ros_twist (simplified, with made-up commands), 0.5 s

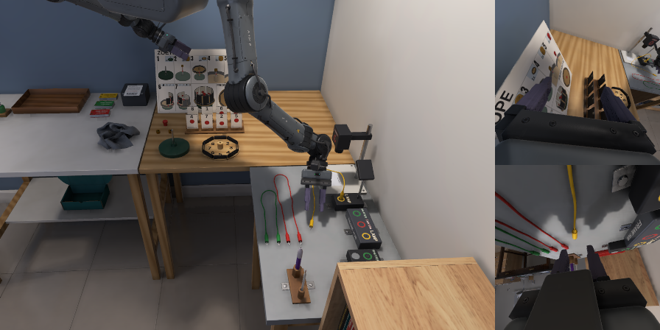R 3 -572 62, -63 -27 -73, 40 -92 0, 36. L 398 218 293, 39 -76 -52, -85 -51 10, 94. Base. Camera -847 -777 897, 69 37 -62, 49 -87 2

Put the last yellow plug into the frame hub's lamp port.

right_twist: {linear: {x: -0.004, y: -0.002, z: -0.016}, angular: {x: 0.00, y: 0.00, z: 0.00}}
right_gripper: {position: 0.036}
left_twist: {linear: {x: 0.000, y: 0.000, z: 0.000}, angular: {x: 0.00, y: 0.00, z: 0.00}}
left_gripper: {position: 0.094}
cmd_vel: {linear: {x: 0.000, y: 0.000}, angular: {z: 0.000}}
